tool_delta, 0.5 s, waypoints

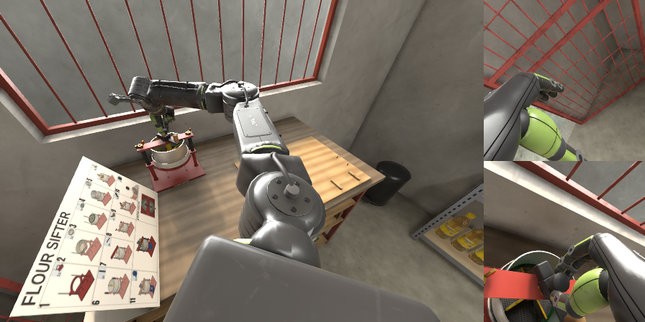R -317 391 619, -2 100 0, -13 0 99, 19, tips 14 26 124, 23 61 125, 6 59 126, -10 42 57, -22 42 52. L -442 224 -302, -1 100 0, 99 1 -14, 96, tips 15 12 123, 21 -106 124, 4 -106 125, -13 -107 122, -28 -104 102. Base. Head -72 42. Camera 640, 0 67 74, 100 0 0

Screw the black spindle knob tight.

R501499499498499594486t501504499i500499499m500498499r500500499l500500500 L499499500 B500500500 E501500
